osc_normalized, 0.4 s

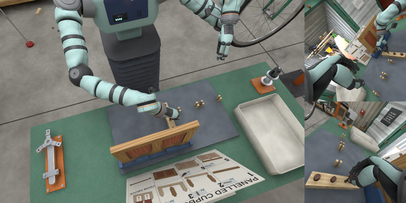R 540 62 85, -14 7 -99, 49 87 -1, 6, tips 13 30 105, 20 49 106, 5 49 105. L 417 299 284, 19 -7 -98, -92 34 -20, 26, tips 13 -20 105, 20 -59 106, 6 -58 105. Base. Camera 814 -98 832, -44 12 -89, 29 96 -2

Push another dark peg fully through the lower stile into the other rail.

[0.007, -0.035, 0.004, -0.016, -0.056, 0.028, 1.00, 0.000, 0.000, 0.000, 0.000, 0.000, 0.000, 0.000, 0.000, 0.000, 0.000, 0.000, 0.000, 0.000, 0.000, 0.000, 0.35, 0.000, 0.000, 0.000, 0.000, 0.000, 0.000, 0.000, 0.000, 0.000, 0.000, 0.000, 0.000]
